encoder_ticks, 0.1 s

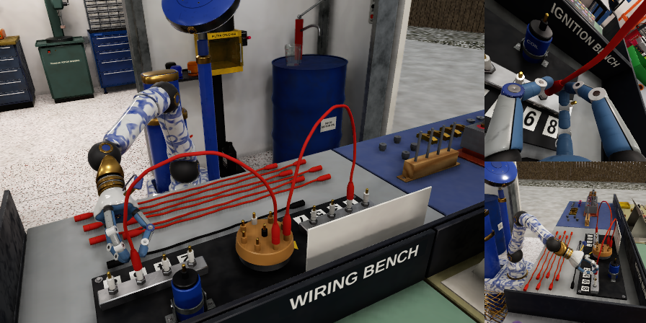R joints 26 16 -14 89 66 39 6, 639 -277 110, 87 -2 -48, 3 -99 10, 14, tips 0 -30 146, 7 3 146, -8 2 145. Torso joints 267. Base. Camera 1258 -283 592, -82 36 -45, 42 91 -4
2341,2235,1886,3061,2801,2487,2116,14,0,-30,146,7,3,146,-8,2,145,267,0,0,2048

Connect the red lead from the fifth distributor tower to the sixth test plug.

2345,2210,1879,3072,2785,2502,2128,35,0,-36,146,20,11,146,-21,11,146,267,0,0,2048
